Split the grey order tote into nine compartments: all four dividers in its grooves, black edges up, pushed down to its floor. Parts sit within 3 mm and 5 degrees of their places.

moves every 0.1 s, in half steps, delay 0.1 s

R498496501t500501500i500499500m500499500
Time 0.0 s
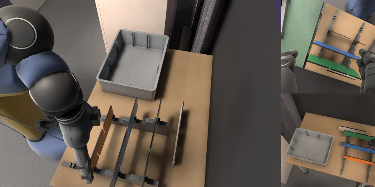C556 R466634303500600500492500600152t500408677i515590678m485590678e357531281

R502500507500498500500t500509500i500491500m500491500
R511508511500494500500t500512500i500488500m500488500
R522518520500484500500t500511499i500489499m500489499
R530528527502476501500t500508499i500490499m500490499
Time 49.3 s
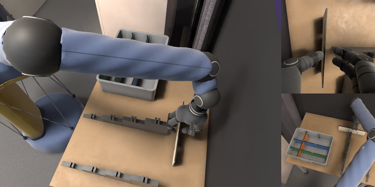C556 R541694339484599504404484523023t500476676i515522678m485522678e447569331

hold
hold
R500510500m500499500
R502524501t500503499i500498499m500497499
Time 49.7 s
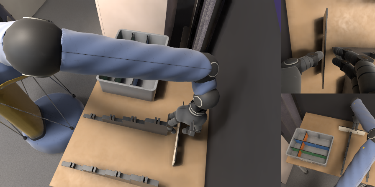C556 R542694339485599504404484523023t500476676i515522678m485522678e447569331

R502538501t500504500i500496500m500495500
R502542501500500500500
R498542499t500503501i500497501m500496501
R496536501t500499500i500501500m500500501
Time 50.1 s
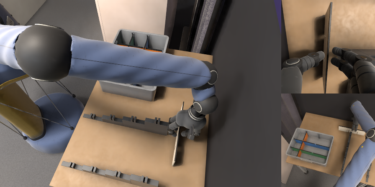C556 R543704339484599504404484523016t500480676i515519678m485518678e450574331

R496524501t500503499i500498499m500497499
R498512501t500502500i500498500m500499500
R496504501t500503500i500498500m500497499
Rt500503499i500497499m500496499
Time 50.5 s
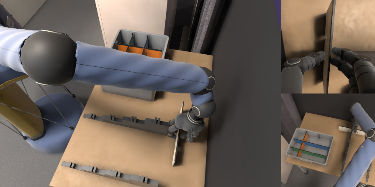C556 R543709339484599504404484523012t500482676i515518678m485516678e452577331

Rt500500501i500499500m500501500
Rt500502501i500497501m500497501
Rt500503501i500497501m500497501
Rt500505500i500496500m500495500
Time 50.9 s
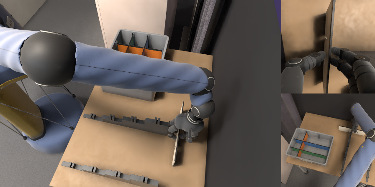C556 R543709339484599504404484523008t500484677i515515678m485514678e451577330

Rt500505500i500495500m500494500
Rt500505500i500495500
Rt500500499i500495500m500499499
Rt500503498i500499499m500497498
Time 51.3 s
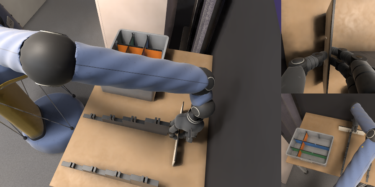C556 R543709339484599504404484523001t500487678i515511679m485511679e451577330

Rt500506497i500497498m500494497
Rt500507497
hold
Rt500506498m500496499
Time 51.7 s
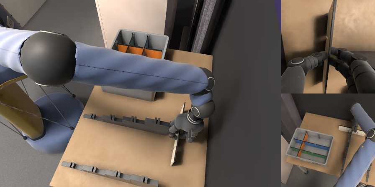C556 R543709339484599504404484523000t500488677i515511678m485510678e451577330

R498492501t500508497i500495498m500494498
R498482501t500515494i500490496m500489496
R498468501t500522489i500484492m500483492
R497450503t500523488i500483492m500482491
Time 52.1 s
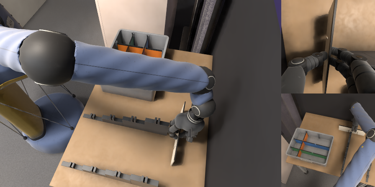C556 R543707339484599504404484523000t500489676i515511678m485510678e451577330

R498434506i500482492m500481491e500482515
R500418515t500521489e501474521
R502406525e502464532
R502402540e505458543
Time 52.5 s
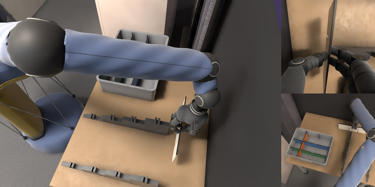C556 R543692341485599504404485523000t500490676i515511678m485510678e449570331

R502406556e508462548
R499418572
R492432585499502502500
R486448593500510500500
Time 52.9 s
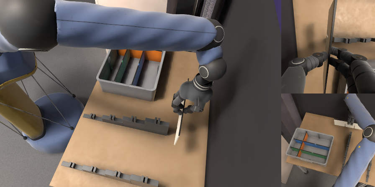C556 R544674354485599503404485523000t500490676i515511678m485510678e447560339

R478460598500522500500
R469470599500532500500e494482513
R463478602498540499500e493486504
R456484602499546498500
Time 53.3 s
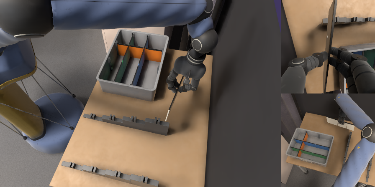C556 R539666375486599505410485541000t500490676i515511678m485510678e445553342

R451490599499550498500
R446494593500552500500
R442494594500554500500
R438496593498558499500
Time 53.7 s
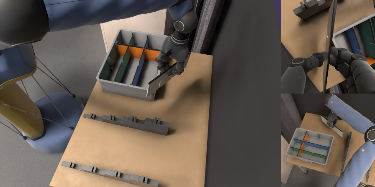C556 R528665397490599507432488572000t500490676i515511678m485510678e442554337

R433498590498558499500
R429502589498558499500
R426502584500556500500
R423504581499554502500e508522492
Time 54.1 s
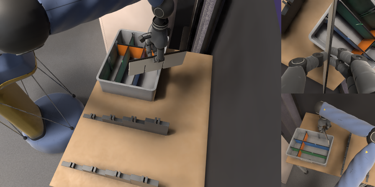C556 R514665416494600508469491595000t500490676i515511678m485510678e441556334

R421506578499550502500e513520499
R420510574499546502500
R419512570499540502500
R429516558501532502500
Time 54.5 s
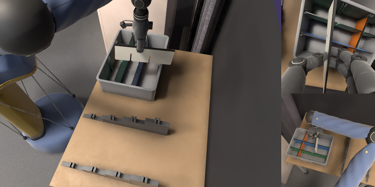C556 R498667433497600507505493600000t500490676i515511678m485510678e443558335

R441518544501522502500
R462522525501512502500
R482520512502506501500
R493510504502504501500
